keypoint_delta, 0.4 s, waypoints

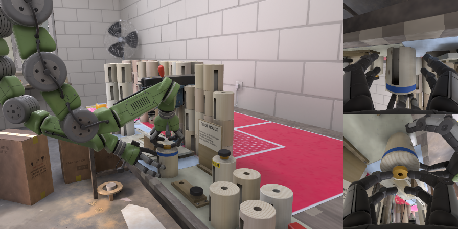R -29 349 1027, -4 91 42, -100 0 -9, 26, tips 18 -22 131, 18 20 131, -18 14 129, -18 -15 129. L -65 423 999, 86 49 15, -17 -1 99, 98, tips 19 57 146, 18 -57 147, -18 -57 147, -18 57 147. Base. Camera 466, -1 22 98, 100 2 0

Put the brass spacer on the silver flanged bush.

R501500501506499501492499499t500496500i500504500m500505501r500495501 L500499499497501507501502499t500500500i500500500m500500500r500501500 B500500500
